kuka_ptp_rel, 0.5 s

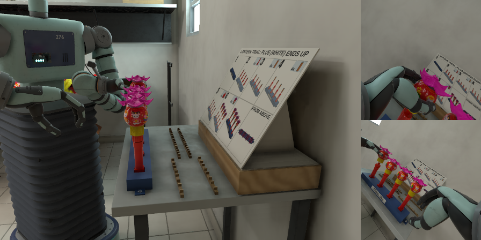R joints 92 60 -108 55 -12 69 75, 622 -248 957, -2 45 -89, 47 79 39, 30, tips 13 18 105, 18 60 105, 4 61 105. L joints 24 7 -49 120 63 127 -82, 454 104 975, 99 -4 -13, -4 -100 0, 50, tips 13 -7 105, 18 -69 105, 4 -69 105. Torso joints 230. Base. Camera 1096 -492 1107, -58 76 -28, 79 61 0

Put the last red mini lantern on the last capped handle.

R: GRIP(30.3)
L: PTP_REL {A1 -0.25, A2 0.84, A3 -0.72, A4 -1.09, A5 0.29, A6 0.17, A7 1.96}
L: GRIP(35.2)
